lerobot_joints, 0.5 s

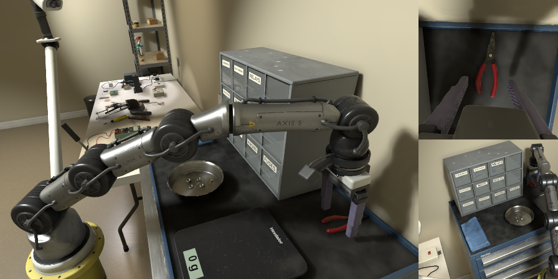R joints 22 57 1 32 2 83 -18, 601 -230 28, 12 -1 -99, -7 -100 0, 66. Camera 248 -502 435, 25 84 -49, 95 -31 -5
{"j1.pos": 21.7, "j2.pos": 57.0, "j3.pos": 0.5, "j4.pos": 32.5, "j5.pos": 2.0, "j6.pos": 83.5, "j7.pos": -18.1, "grip.pos": 83}

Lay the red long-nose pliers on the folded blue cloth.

{"j1.pos": 21.5, "j2.pos": 56.5, "j3.pos": 1.8, "j4.pos": 34.0, "j5.pos": 1.9, "j6.pos": 81.1, "j7.pos": -17.6, "grip.pos": 83}
